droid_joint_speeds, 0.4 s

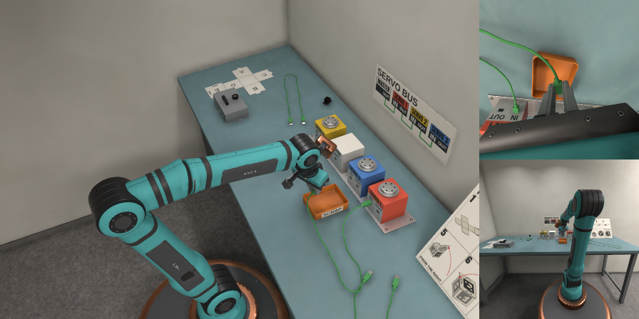R joints -1 -22 127 5 61 -20, 476 23 893, 24 8 -97, -33 94 -1, 14. Base. Camera -64 -803 2000, 24 68 -69, 89 -43 -12

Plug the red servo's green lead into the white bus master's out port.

[-0.48, 0.32, -0.23, -0.31, -0.08, 1.17, 1.00, 0.000, 0.000, 0.000]
